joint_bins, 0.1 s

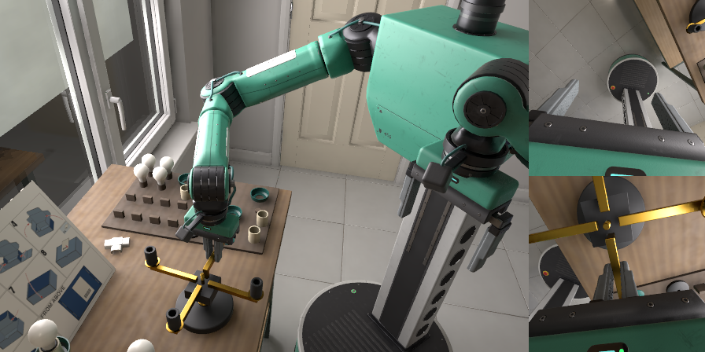R joints 60 33 -75 97 -115 90 22, 575 -135 122, 0 1 -100, 62 -79 -1, 11. L joints 101 60 -76 129 -70 105 -107, 411 253 443, 0 0 -100, 0 -100 0, 110. Torso joints 765. Base. Camera 850 454 840, -45 -66 -60, -84 54 4

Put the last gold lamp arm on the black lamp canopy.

127 127 127 127 127 126 128 1 128 128 128 128 128 128 128 255 128 128 128 128
